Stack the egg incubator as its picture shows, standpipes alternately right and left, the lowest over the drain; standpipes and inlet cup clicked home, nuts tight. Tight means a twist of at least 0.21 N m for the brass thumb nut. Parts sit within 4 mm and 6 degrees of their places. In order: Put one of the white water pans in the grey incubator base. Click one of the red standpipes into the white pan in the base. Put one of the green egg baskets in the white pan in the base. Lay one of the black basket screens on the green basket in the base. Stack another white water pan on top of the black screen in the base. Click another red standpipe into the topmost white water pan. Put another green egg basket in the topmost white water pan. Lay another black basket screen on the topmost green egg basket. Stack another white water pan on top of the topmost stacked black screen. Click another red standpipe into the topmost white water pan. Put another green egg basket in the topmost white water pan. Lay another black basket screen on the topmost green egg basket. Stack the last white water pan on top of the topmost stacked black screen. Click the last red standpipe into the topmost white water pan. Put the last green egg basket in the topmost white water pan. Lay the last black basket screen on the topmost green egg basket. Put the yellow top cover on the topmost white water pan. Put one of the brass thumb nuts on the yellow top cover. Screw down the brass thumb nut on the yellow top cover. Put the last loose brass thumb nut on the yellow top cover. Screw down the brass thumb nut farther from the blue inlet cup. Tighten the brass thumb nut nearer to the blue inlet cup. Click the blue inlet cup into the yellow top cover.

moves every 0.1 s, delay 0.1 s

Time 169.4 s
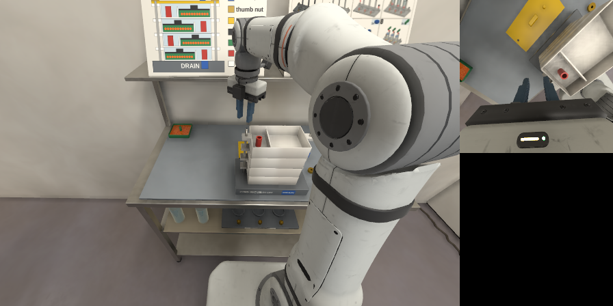C543 R514578378505600506577500436029e536520287 E501543

R460519532514491490500
R459521532514491491500
R460523530514491492500
R460524529513491492500
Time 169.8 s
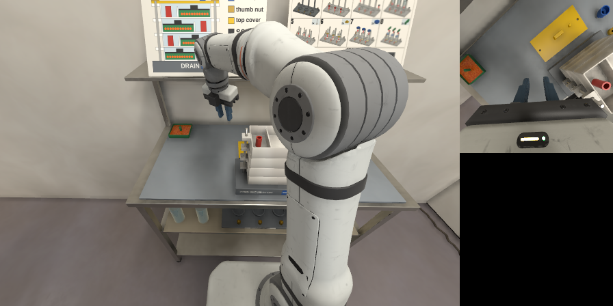C543 R498586392517595526584500446029e528524295 E501543

R460524529513490493500
R459524530513490494504
R459523529512490495500
R458522529510490496500
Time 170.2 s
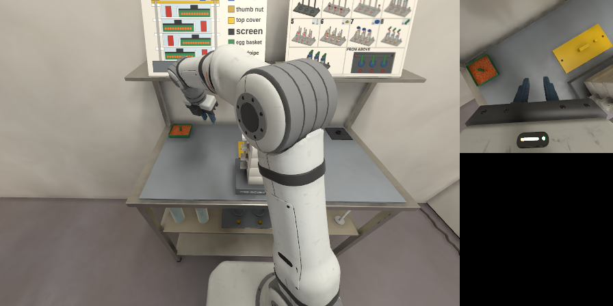C543 R481595404521587545591500458033e517529302 E501543

R457522529509489497497
R457522529508489498500
R457521529506489499500
R458522530504490499500
